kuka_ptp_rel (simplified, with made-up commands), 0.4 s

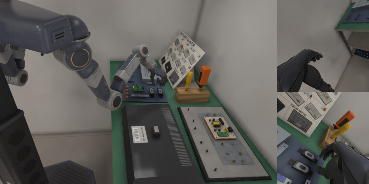R joints 24 33 -13 84 -23 -92 47, 533 -415 97, -1 -2 -100, 44 -90 1, 25, tips 15 27 124, 24 67 125, 6 67 125, -10 40 66, -22 39 60. L joints 30 25 -17 127 16 -114 -1, 418 253 202, 0 0 -100, -100 0 0, 96, tips 15 12 123, 21 -106 124, 4 -106 125, -13 -107 122, -28 -104 102. Torso joints 618. Base. Camera -393 -624 689, 77 27 -57, 38 -92 7

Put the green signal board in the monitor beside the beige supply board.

R: PTP_REL {A1 -10.84, A2 2.74, A3 -1.95, A4 -4.73, A5 -2.09, A6 -4.15, A7 11.98}
R: GRIP(25.8)
